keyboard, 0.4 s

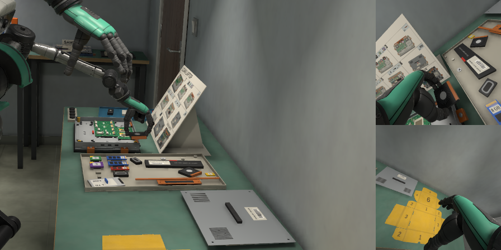R -167 214 1085, 0 100 0, 100 0 -7, 96, tips 15 -12 123, 21 106 124, 4 106 125, -13 107 122, -28 104 102. L -134 581 1891, 2 100 0, -97 2 -26, 53, tips 15 -8 124, 23 -76 125, 6 -76 125, -10 -43 56, -22 -41 51. Base. Camera 658, 2 27 96, 100 -8 0

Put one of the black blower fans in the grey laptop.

L> a35 w96 q36 x14
